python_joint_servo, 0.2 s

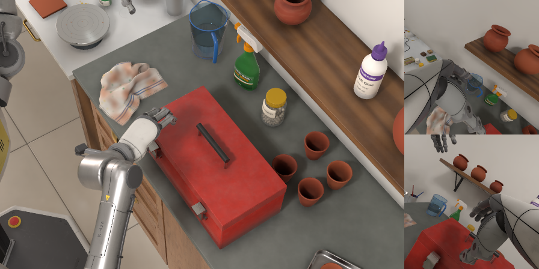R joints 72 36 -48 115 -123 48 -146, 501 150 262, 20 51 -84, 40 74 55, 78, tips 11 4 134, 25 99 135, 6 98 135, -11 98 131. L joints 58 124 -15 127 -87 97 -32, 401 429 439, 74 -8 -67, 11 -97 23, 104, tips 9 10 133, 25 -112 135, 7 -113 135, -11 -113 131. Torso joints 703. Camera 766 -678 1621, -9 53 -85, 98 19 1
right.servo_j([1.257, 0.636, -0.835, 2.013, -2.142, 0.840, -2.540])
right.gripper.move(0.078)
right.move_thumb(0.011, 0.004, 0.134)
right.move_index(0.025, 0.099, 0.135)
right.move_middle(0.006, 0.098, 0.135)
right.move_ring(-0.011, 0.098, 0.131)
left.servo_j([1.008, 2.171, -0.267, 2.222, -1.512, 1.693, -0.558])
left.gripper.move(0.104)
left.move_thumb(0.009, 0.010, 0.133)
left.move_index(0.025, -0.112, 0.135)
left.move_middle(0.007, -0.113, 0.135)
left.move_ring(-0.011, -0.113, 0.131)
torso.move(0.703)

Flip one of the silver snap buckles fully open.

right.servo_j([1.216, 0.564, -0.884, 2.029, -2.243, 0.802, -2.546])
right.move_index(0.025, 0.098, 0.135)
left.servo_j([1.007, 2.170, -0.264, 2.223, -1.511, 1.694, -0.558])
